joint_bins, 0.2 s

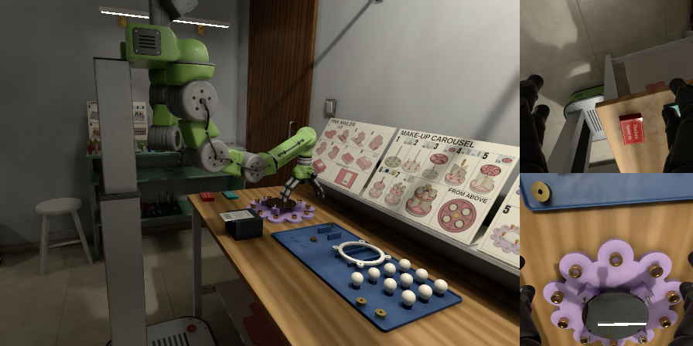R joints -17 18 40 53 124 143 -38, 571 -45 106, 0 1 -100, -100 1 0, 126, tips 19 -88 137, 18 88 138, -18 88 138, -18 -88 138. L joints 63 -19 87 46 118 150 -142, 269 564 151, 0 0 -100, 95 -31 0, 126, tips 18 74 147, 18 -74 147, -18 -74 147, -18 74 147. Torso joints 697. Base. Camera -130 -1120 539, 41 88 -25, 91 -42 4

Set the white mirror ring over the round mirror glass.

147 120 137 129 127 129 107 255 128 128 128 128 128 128 128 128 128 128 128 128 128 128 128 128 128 128 128 255 128 128 128 128 128 128 128 128 128 128 128 128 128 128 128 128
